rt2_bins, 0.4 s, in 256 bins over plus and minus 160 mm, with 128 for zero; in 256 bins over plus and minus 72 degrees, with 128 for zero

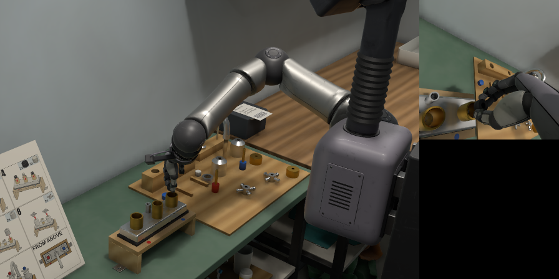R 468 -8 143, 0 -1 -100, 68 -73 0, 14, tips 13 25 105, 20 51 106, 5 52 105, -8 35 49. Base. Camera -210 1127 928, 41 -79 -45, -87 -49 7

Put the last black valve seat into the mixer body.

0 128 127 127 128 128 128 254 128 128 128 128 128 128 128 128 128 128 128 128 128 128 128
